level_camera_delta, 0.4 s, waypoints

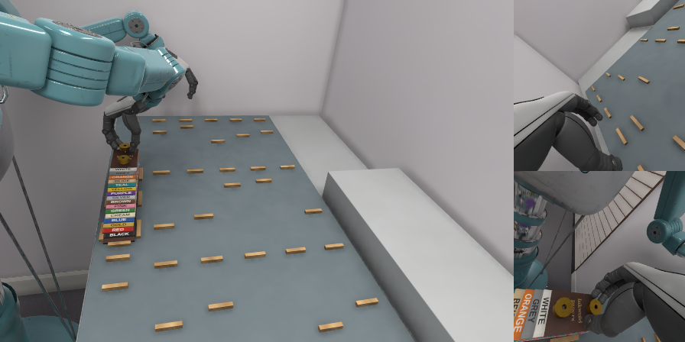R -269 427 756, 0 100 0, -92 0 38, 28, tips 15 26 124, 24 69 125, 7 68 125. L -206 409 1069, 0 100 0, -97 0 -24, 66, tips 15 -7 124, 21 -87 126, 4 -87 125. Base. Camera 512, 5 52 85, 99 -10 0

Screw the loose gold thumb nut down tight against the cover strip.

R500500500500500500491t500505500i500496500m500495500 L500500500500500500499t500500500i500500500m500500500 B500500500
